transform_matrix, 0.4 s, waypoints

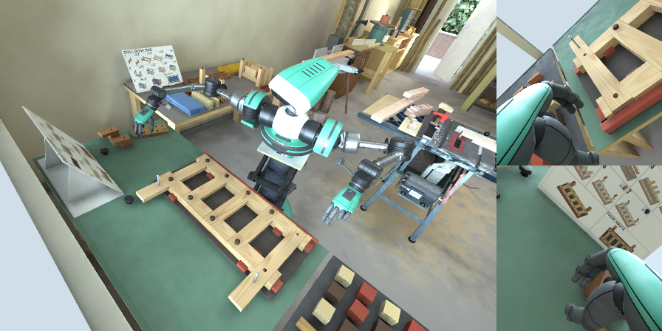R 452 -614 90, 0 0 -100, 99 -14 0, 30, tips 15 24 124, 24 70 125, 6 70 126, -10 40 66, -21 39 59. L 459 345 168, 1 1 -100, -96 28 -1, 67, tips 15 -6 124, 24 -88 125, 6 -88 125, -10 -40 66, -22 -39 60. Base. Camera 1159 236 849, -71 -27 -65, -47 87 16
right matrix: 0.138 0.990 0.003 0.452 0.990 -0.138 -0.003 -0.614 -0.003 0.003 -1.000 0.090; gripper: 0.030; thumb: 0.015 0.024 0.124; index: 0.024 0.070 0.125; middle: 0.006 0.070 0.126; ring: -0.010 0.040 0.066; little: -0.021 0.039 0.059
left matrix: -0.284 -0.959 0.014 0.459 -0.959 0.284 0.011 0.345 -0.015 -0.011 -1.000 0.168; gripper: 0.067; thumb: 0.015 -0.006 0.124; index: 0.024 -0.088 0.125; middle: 0.006 -0.088 0.125; ring: -0.010 -0.040 0.066; little: -0.022 -0.039 0.060
base: 0.000 0.000 0.000

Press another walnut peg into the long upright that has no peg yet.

right matrix: 0.231 0.973 0.004 0.394 0.973 -0.231 -0.011 -0.767 -0.010 0.007 -1.000 0.087; thumb: 0.015 0.025 0.124; index: 0.024 0.069 0.125; little: -0.022 0.039 0.059
left matrix: -0.286 -0.958 0.015 0.459 -0.958 0.286 0.011 0.345 -0.015 -0.011 -1.000 0.168; little: -0.021 -0.039 0.060
